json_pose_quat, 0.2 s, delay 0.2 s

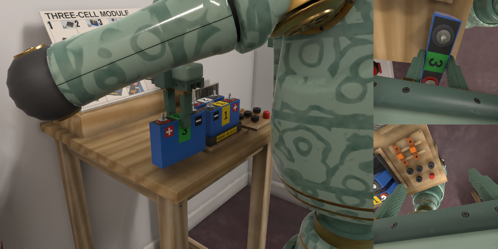R 370 -244 218, 1 0 -100, -17 -98 0, 110. L 317 175 111, -1 -1 -100, -100 8 1, 36. Base. Camera -107 615 336, 63 -69 -36, -74 -67 -2
{"right": {"position": [0.370, -0.244, 0.218], "rotation": [0.001, 0.996, -0.087, 0.004], "gripper": 0.110}, "left": {"position": [0.317, 0.175, 0.111], "rotation": [0.008, 0.678, -0.735, -0.001], "gripper": 0.036}, "base": [0.000, 0.000, 0.000]}

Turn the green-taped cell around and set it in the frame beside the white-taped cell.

{"right": {"position": [0.370, -0.245, 0.219]}, "left": {"position": [0.321, 0.172, 0.209], "rotation": [0.002, 0.706, -0.708, -0.001], "gripper": 0.026}}
